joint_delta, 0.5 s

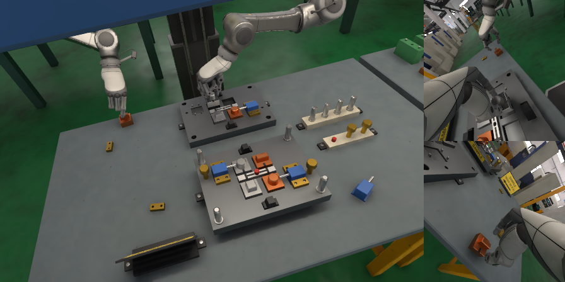R joints -9 75 -68 135 -30 -68 83, 288 -363 67, 4 -29 -96, 99 11 0, 30, tips 13 18 134, 16 83 136, 7 47 80, -11 43 71. L joints 30 33 -74 128 34 -61 5, 357 -35 84, 0 -1 -100, -8 100 -1, 10, tips 16 -32 134, 18 -68 135, 7 -48 68, -11 -46 60. Torso joints 871. Base. Camera 1077 -161 643, -67 9 -74, 26 96 -11

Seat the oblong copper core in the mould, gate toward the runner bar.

R503481499476505506499491t501505500i500492499m500500500r500500499 L497501498489500510493490t505468487i504531486m500500500r500501500 B500500500
